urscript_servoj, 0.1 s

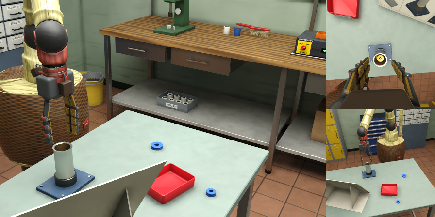R joints 58 14 25 92 0 49 -36, 330 -484 185, 0 0 -100, -38 -92 0, 72. Torso joints 266. Camera 789 -1364 704, -17 89 -42, 98 19 2
servoj([1.0171, 0.2376, 0.4356, 1.6085, 0.0023, 0.8578, -0.6242])
rq_move(116)
set_torso([0.266])

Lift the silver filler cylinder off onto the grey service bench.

servoj([1.0167, 0.2371, 0.4421, 1.6144, -0.0010, 0.8392, -0.6042])
